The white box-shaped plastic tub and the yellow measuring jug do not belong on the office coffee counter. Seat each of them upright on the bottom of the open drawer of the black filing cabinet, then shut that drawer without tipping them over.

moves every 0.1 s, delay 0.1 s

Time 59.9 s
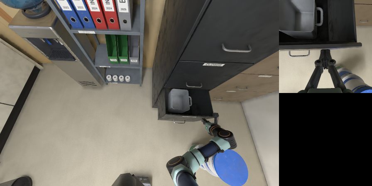C569 R620699271511586551599490495000e544644206 E450569

R503499554505499501500
R503498552504499500500
R502498546503500500500
R502498541502500500500
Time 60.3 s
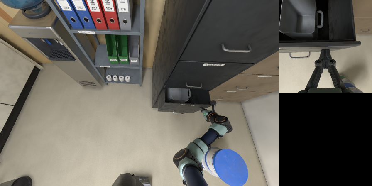C569 R621699290510583555600492495000e553642214 E450569

R502499538
R502499536
R502499536
R502499532
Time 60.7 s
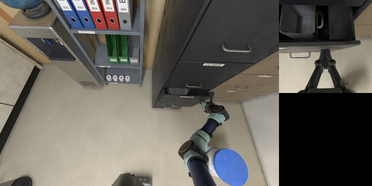C569 R622699308510582556600492494000e560638223 E450569

R501499526
R501499520
R501499516
R501499515
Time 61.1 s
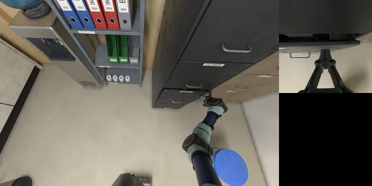C569 R622699317510582556600492494000e564634231 E450569

R500499514
R500499512
hold
hold
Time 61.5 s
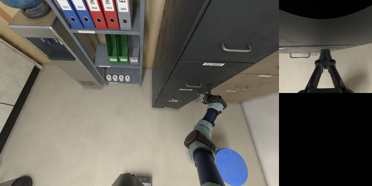C569 R623699321510583556600492494000e566632235 E450569

R500498495
R500495481501500500524
R498491463497499501500
R497487452494499501540
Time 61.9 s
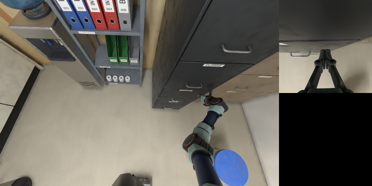C569 R622697316510582556600492494004e564634231 E450569

R498481453491499501540
R498479457490499501540
R499482466491499501540
R499488475493499501540
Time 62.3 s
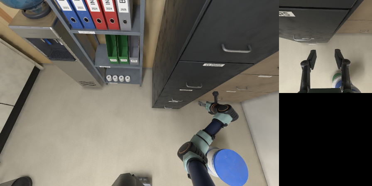C569 R621689297509588546600492497056e558639222 E450569

R499494487496499501533
hold
hold
R500500499499500500500
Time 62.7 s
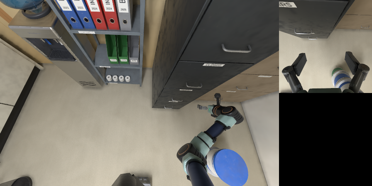C569 R621686293507590542600493498096e558640220 E450569

hold
hold
hold
hold
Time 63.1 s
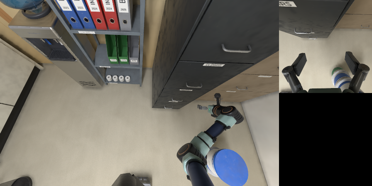C569 R621686293507591542600493498096e558640220 E450569

hold
hold
hold
hold
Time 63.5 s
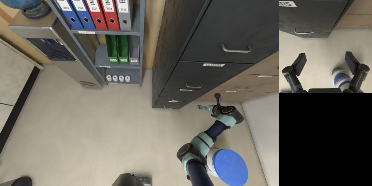C569 R621686293507591542600493498096e558639220 E450569

hold
hold
hold
hold
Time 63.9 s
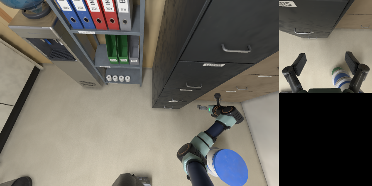C569 R621686293507591542600493498096e558639220 E450569

done
